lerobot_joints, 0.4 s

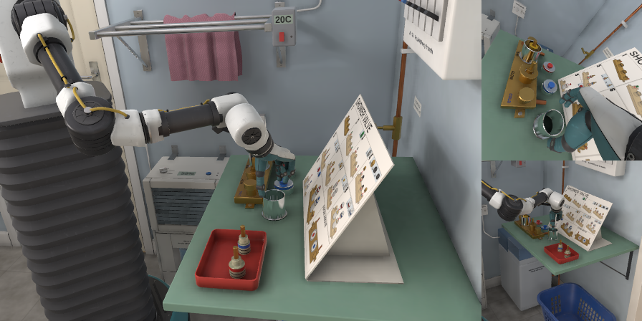R joints 5 55 83 75 -60 -35, 442 -511 88, 0 0 -100, 91 42 0, 73, tips 15 3 124, 24 91 125, 6 91 125, -10 40 66, -22 39 59. Torso joints 448. Base. Camera 10 -1321 592, 36 83 -43, 90 -42 -7
{"j1.pos": 5.5, "j2.pos": 55.1, "j3.pos": 83.4, "j4.pos": 75.1, "j5.pos": -60.1, "j6.pos": -35.2, "grip.pos": 76, "thumb_x.pos": 14.6, "thumb_y.pos": 3.1, "thumb_z.pos": 124.3, "index_x.pos": 24.0, "index_y.pos": 90.7, "index_z.pos": 125.3, "middle_x.pos": 6.3, "middle_y.pos": 90.8, "middle_z.pos": 125.4, "ring_x.pos": -9.9, "ring_y.pos": 39.8, "ring_z.pos": 65.9, "little_x.pos": -21.5, "little_y.pos": 39.3, "little_z.pos": 59.3, "t1.pos": 448.4, "forward.pos": 0.0, "left.pos": 0.0, "turn_left.pos": 0.0}

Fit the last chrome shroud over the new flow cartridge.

{"j1.pos": 5.7, "j2.pos": 54.3, "j3.pos": 82.4, "j4.pos": 74.4, "j5.pos": -59.9, "j6.pos": -36.1, "grip.pos": 76, "thumb_x.pos": 14.7, "thumb_y.pos": 3.1, "thumb_z.pos": 124.3, "index_x.pos": 24.0, "index_y.pos": 90.9, "index_z.pos": 125.2, "middle_x.pos": 6.2, "middle_y.pos": 91.2, "middle_z.pos": 125.4, "ring_x.pos": -9.9, "ring_y.pos": 39.9, "ring_z.pos": 66.1, "little_x.pos": -21.4, "little_y.pos": 39.3, "little_z.pos": 59.0, "t1.pos": 448.4, "forward.pos": 0.0, "left.pos": 0.0, "turn_left.pos": 0.0}
